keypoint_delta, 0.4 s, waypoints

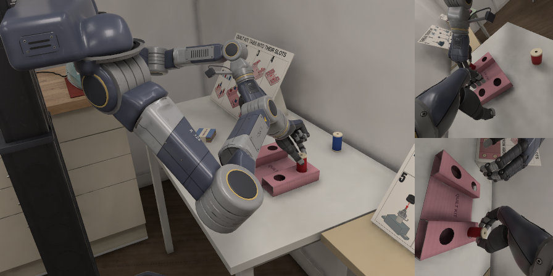R 202 555 912, 52 85 -10, 19 1 98, 22, tips 16 28 124, 24 64 125, 6 65 125, -10 43 56, -22 42 51. L 86 529 1069, 0 100 0, -39 0 92, 69, tips 15 -5 124, 22 -89 125, 4 -89 125, -13 -89 122, -27 -91 109. Base. Camera 1391, -4 46 89, 100 10 0

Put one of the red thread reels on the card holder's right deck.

R501520498503501516497500487t502514496i499491498m500495498r500500500l500500500 L500500500499500504502500496t500501500i499500500m500500500r500500500l499499500 B500500500
